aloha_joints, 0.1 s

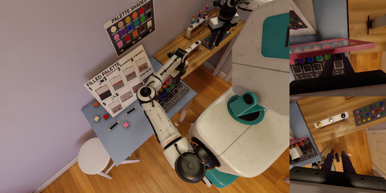R joints 120 67 -99 108 -73 104 -114, 400 -340 231, 0 0 -100, -41 -91 0, 30. L joints 85 -7 -93 71 86 -86 83, 438 -103 37, 0 0 -100, 10 -100 0, 30. Torso joints 281. Base. Camera 115 289 857, 41 -16 -90, -60 -79 -13
[1.490, -0.117, -1.631, 1.236, 1.508, -1.498, 1.453, 0.23, 2.088, 1.174, -1.722, 1.881, -1.274, 1.818, -1.985, 0.23, 0.281, 0.000, 0.000, 0.000]

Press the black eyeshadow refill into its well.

[1.491, -0.071, -1.628, 1.294, 1.505, -1.501, 1.465, 0.23, 2.088, 1.174, -1.722, 1.881, -1.274, 1.818, -1.984, 0.23, 0.281, 0.000, 0.000, 0.000]
